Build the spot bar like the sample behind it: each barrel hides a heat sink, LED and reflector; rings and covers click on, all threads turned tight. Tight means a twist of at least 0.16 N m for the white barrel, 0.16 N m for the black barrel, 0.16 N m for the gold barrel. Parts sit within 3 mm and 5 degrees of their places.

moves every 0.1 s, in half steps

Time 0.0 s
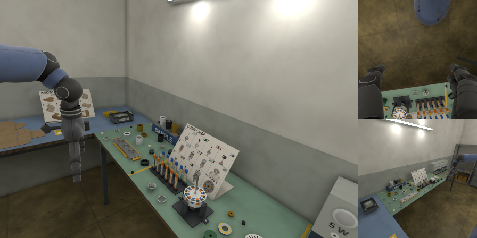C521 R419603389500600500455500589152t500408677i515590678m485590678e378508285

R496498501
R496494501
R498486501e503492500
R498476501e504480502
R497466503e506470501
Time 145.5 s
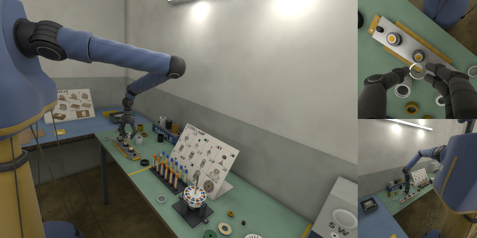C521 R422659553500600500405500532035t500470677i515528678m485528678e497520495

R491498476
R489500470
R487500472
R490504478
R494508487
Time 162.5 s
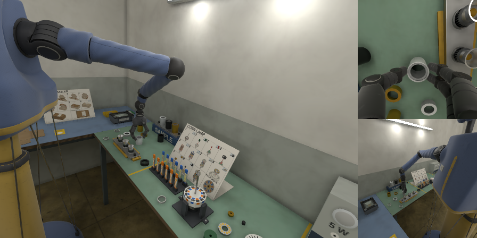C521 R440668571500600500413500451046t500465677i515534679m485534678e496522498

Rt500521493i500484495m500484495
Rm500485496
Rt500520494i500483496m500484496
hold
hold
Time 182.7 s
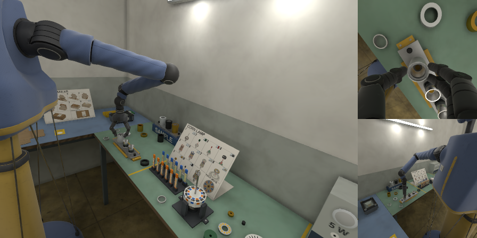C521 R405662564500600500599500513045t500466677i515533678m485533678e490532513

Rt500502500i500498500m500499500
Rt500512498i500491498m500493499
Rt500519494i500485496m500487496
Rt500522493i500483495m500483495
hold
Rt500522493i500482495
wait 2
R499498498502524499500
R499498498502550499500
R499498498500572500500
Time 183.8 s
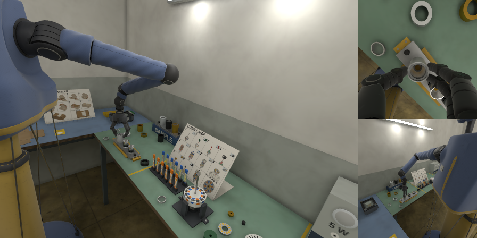C521 R404663564500600500599500488043t500467676i515532678m485532678e490532513

R499498498500588500500e502496499
R499498498500596500500
R500498500500596500500
R500498500502596499500
R500498497502596499500
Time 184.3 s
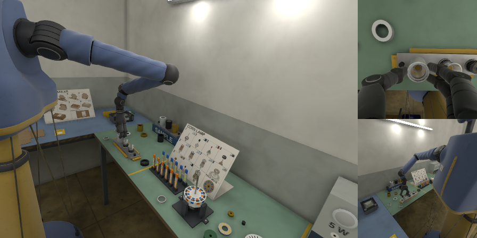C521 R405663564500600500553500415043t500467676i515532678m485532677e490533513

R500498497500596500500
R500498497500596500500
R500498497500596500500e500498497
R500498497502596499500
R500498497502596499500
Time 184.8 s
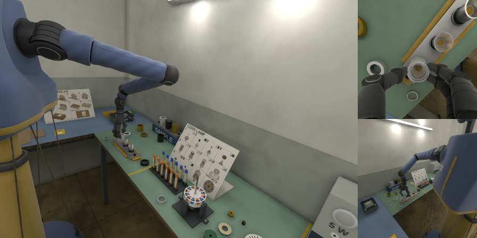C521 R405663564500600500467500406043t500467676i515532678m485532677e490533512

R500498497500596500500
R499498496500596500500
R499500496500596500500e503494497
R499500496500596500500
R499498496500596500500
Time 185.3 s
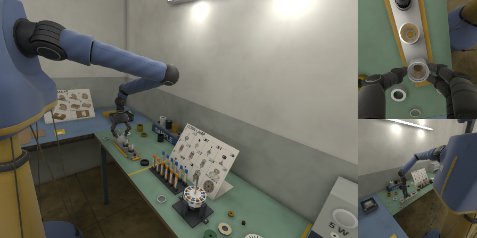C521 R405663564500600500405500468042t500467676i515532678m485532677e490533512

R498500494502596499500
R498500494502596499500
R498500494500596500500
R498500494500596500500
R496500495500596500500
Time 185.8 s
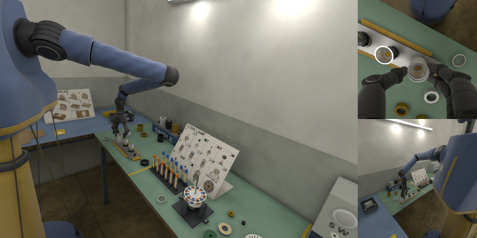C521 R405663564500600500416500555042t500467676i515532678m485532677e490535511

R496500495500596500500e502498499
R496500495500596500500
R496500495500596500500
R496500495500596500500
R495500497500596500500
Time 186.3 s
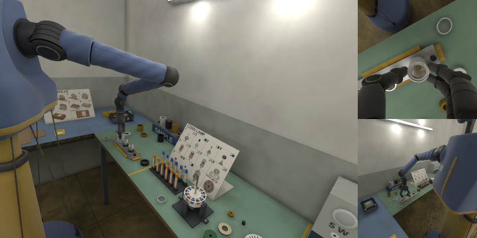C521 R405663564500600500491500600042t500467676i515532678m485532677e490535510

R496500498500588500500
R496500498500572500500
R496500498502546499500
hold
R497500497500504500500
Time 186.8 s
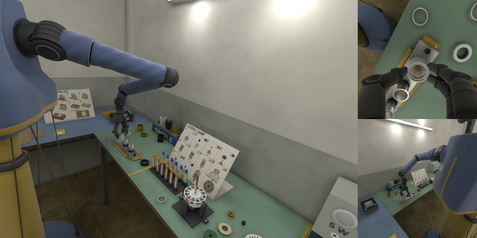C521 R405663563500600500536500593042t500467676i515532678m485532677e490536510

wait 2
Rt500515495i500488497m500488497
Rt500505499i500496499m500497499
Rt500499500i500501500m500501500
Rt500498500i500502500m500502500
Rt500497500i500503500m500503500
Rt500497500i500503500m500503500
Rt500497500
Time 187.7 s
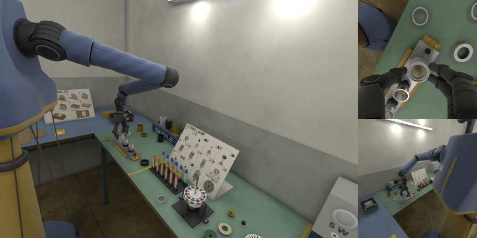C521 R405664563500600500536500593051t500463676i515537678m485536678e490537510

hold
R497496500500494500500t500498500m500501500e503490500
R499494498500470500500
R499492498500446500500
R500494497500424500500
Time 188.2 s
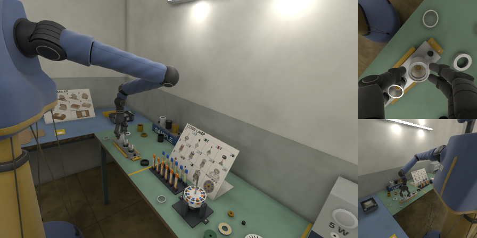C521 R405663563500600500508500600054t500461676i515537678m485537678e490535510

R499496498500412500500
R499496498500408500500
R499498498500406500500
R500498500500406500500e500490503
R500498500499406498500i500501500
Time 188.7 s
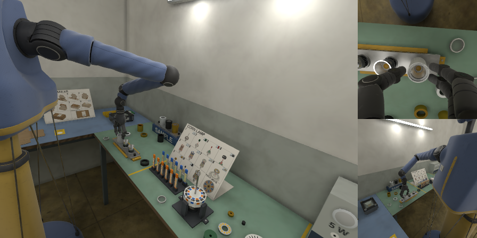C521 R405663564500600500429500570054t500461676i515537678m485537678e490534511

R500496500500406500500
R499496498500406500500
R499496498500406500500
R499498498500406500500
R499498498500406500500
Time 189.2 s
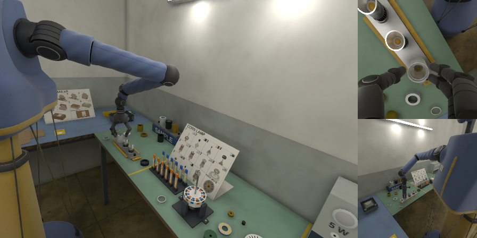C521 R406663564499600500401499489054t500461676i515538678m485537678e490534511

R497496500499406498500
R497496500500406497500e499494506
R497498500500406500500
R497498500500406500500
R496498498500406500500
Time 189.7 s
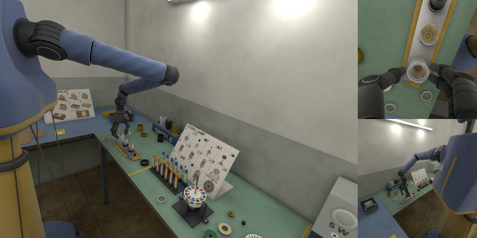C521 R405663564500600500445500416054t500461676i515538678m485537678e490533512

R496496498500406500500
R496496498500406500500
R496498498500406500500e501492502
R497498497500406500500
R497496497500406500500
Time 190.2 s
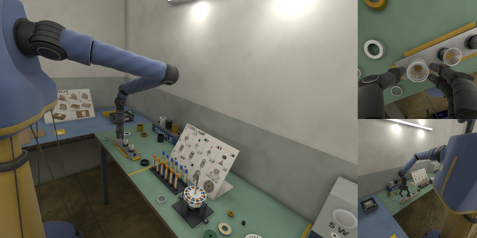C521 R405663564500600500530500405054t500461676i515538678m485537678e490533513

R497496497500406500500
R497498497500406500500
R497498497500406500500
R497498497500406500500
R497496497500406500500e500494500
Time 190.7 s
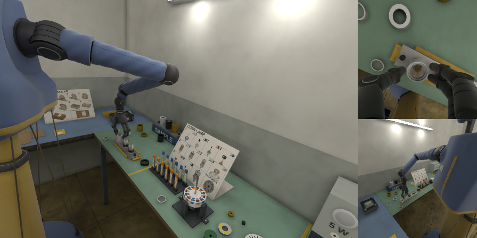C521 R405663564500600500593500463054t500461676i515538678m485537678e490533512

R497496497500406500500
R497496497500406500500
R497498497500410500500
R497498497500422500500e503490500
R499496498500444500500t500504500i500495500m500496500
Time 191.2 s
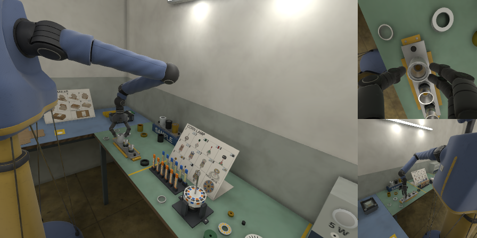C521 R405663564500600500591500541054t500461676i515538678m485537678e490532513

R499496498500472500500
Rt500504500i500495500m500496500
Rt500504500i500500501m500496500
Rt500499500i500501500
Rt500505499i500495499
Rt500514496i500488497m500491498
Rt500521494i500483496m500485496
Rt500520494m500484496
Rt500521494i500483496m500484496
Rm500484496
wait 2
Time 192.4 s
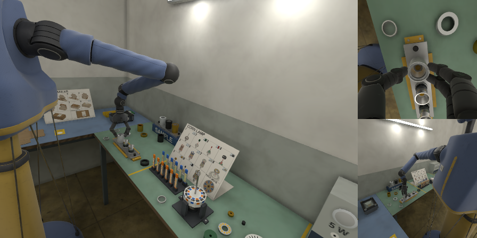C521 R405663564500600500588500547043t500467676i515533678m485532678e490531513

R499496498502524499500
R499498498502550499500
R499498498500572500500
R499498498500586500500
R499498498500592500500
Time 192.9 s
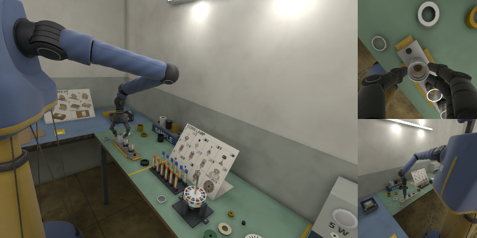C521 R405663564500600500600500500043t500467676i515533678m485532677e490532513

R499498498500594500500
R499498498500596500500
R499498498502596499500e502498499
R500498497502594499500
R500498497500594500500
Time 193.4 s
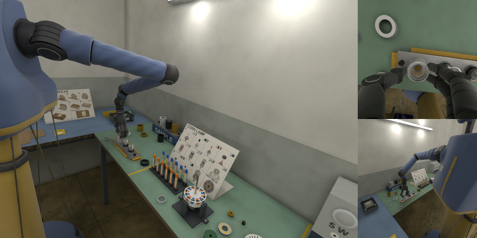C521 R405663564500600500563500422043t500467676i515532678m485531677e490532513

R500498497500594500500
R500498497500594500500
R500498497500594500500
R500500497500594500500
R500500497500594500500e502494499
